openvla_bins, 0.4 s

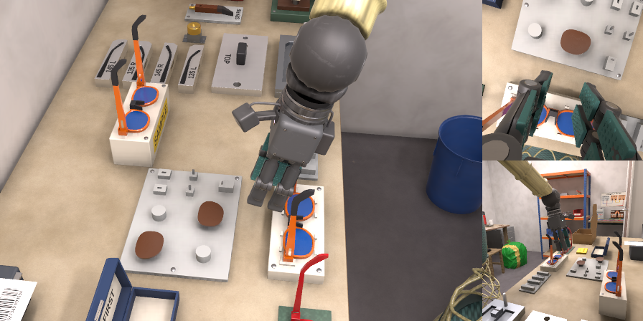R 40 35 810, -26 68 68, 11 -68 73, 37. Camera 684, 2 -73 -69

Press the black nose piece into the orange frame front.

99 77 83 125 147 105 173
